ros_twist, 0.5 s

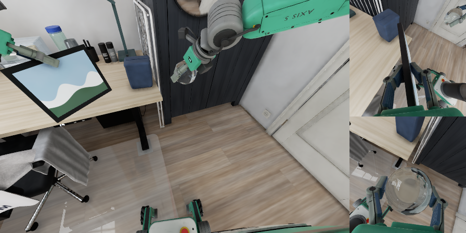R 552 -98 230, 49 29 -82, 49 -87 -1, 86. L 541 316 305, 38 -59 -71, -61 -74 29, 13. Base. Camera 120 -14 483, 66 -7 -75, -11 -99 0

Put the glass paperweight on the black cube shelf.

right_twist: {linear: {x: 0.000, y: 0.001, z: 0.000}, angular: {x: 0.00, y: 0.00, z: 0.00}}
right_gripper: {position: 0.076}
left_twist: {linear: {x: 0.000, y: 0.001, z: 0.000}, angular: {x: 0.00, y: 0.00, z: 0.00}}
left_gripper: {position: 0.001}
cmd_vel: {linear: {x: -0.292, y: -0.002}, angular: {z: -0.644}}
